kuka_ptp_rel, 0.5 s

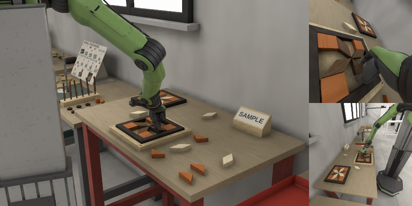R joints -38 47 84 -23 61, 239 -513 33, -5 -11 -99, 90 -43 0, 20, tips 15 23 124, 15 71 125, 7 45 62, -11 43 55. Torso joints 939. Base. Camera -1173 -160 683, 91 -22 -34, -25 -97 -4

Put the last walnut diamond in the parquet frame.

GRIP(28.7)
SET_thumb({thumb_x -0.2, thumb_y -8.2, thumb_z 0.7})
SET_index({index_x -0.3, index_y 7.7, index_z 0.7})
SET_middle({middle_x 0.0, middle_y -1.0, middle_z 5.6})
SET_ring({ring_x 0.5, ring_y -2.5, ring_z 5.1})
